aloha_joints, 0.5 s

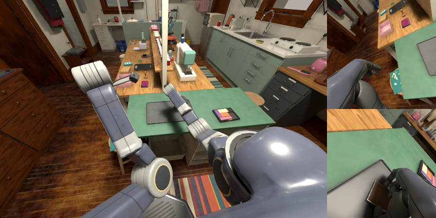R joints 26 53 -33 45 -11 -91 86, 599 -439 7, 0 0 -100, -1 -100 0, 27, tips 16 18 107, 16 76 108, 6 44 68, -10 40 60, -21 39 55. L joints -64 71 42 92 -59 -98 -7, 510 -12 272, 0 0 -100, -100 0 0, 96, tips 15 12 123, 21 -106 124, 4 -106 125, -13 -107 122, -28 -104 102. Torso joints 549. Camera 106 -39 616, 62 -32 -71, -45 -89 0
[-1.109, 1.244, 0.742, 1.599, -1.034, -1.715, -0.114, 1.00, 0.015, 0.012, 0.123, 0.021, -0.106, 0.124, 0.004, -0.106, 0.125, -0.013, -0.107, 0.122, -0.028, -0.104, 0.102, 0.446, 0.931, -0.577, 0.793, -0.191, -1.594, 1.503, 0.28, 0.016, 0.018, 0.107, 0.016, 0.076, 0.108, 0.006, 0.044, 0.068, -0.010, 0.040, 0.060, -0.021, 0.039, 0.055, 0.549]

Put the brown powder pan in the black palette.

[-1.110, 1.244, 0.741, 1.599, -1.035, -1.715, -0.114, 1.00, 0.015, 0.012, 0.123, 0.021, -0.106, 0.124, 0.004, -0.106, 0.125, -0.013, -0.107, 0.122, -0.028, -0.104, 0.102, 0.514, 0.927, -0.564, 0.915, -0.200, -1.683, 1.438, 0.13, 0.017, 0.032, 0.103, 0.018, 0.062, 0.103, 0.006, 0.044, 0.064, -0.010, 0.042, 0.056, -0.021, 0.040, 0.052, 0.549]
